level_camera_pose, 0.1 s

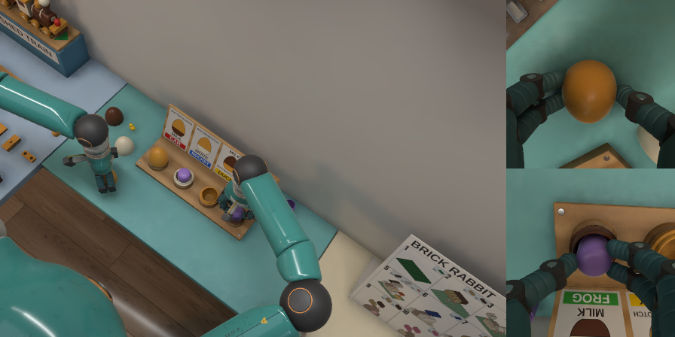R 113 1152 439, 0 100 0, -87 0 49, 23, tips 0 -19 145, 12 21 146, -12 21 146. L -231 1195 538, 0 100 0, -25 0 97, 43, tips 0 30 145, 12 -30 147, -12 -30 146. Base. Camera 1216, 12 89 44, 99 -13 0
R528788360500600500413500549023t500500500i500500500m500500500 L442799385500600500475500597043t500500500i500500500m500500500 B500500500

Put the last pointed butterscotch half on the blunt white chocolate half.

R528788360500600499413500549009t500506498i500495499m500495499 L442798385500600500475500597028t500492499i500508498m500508498
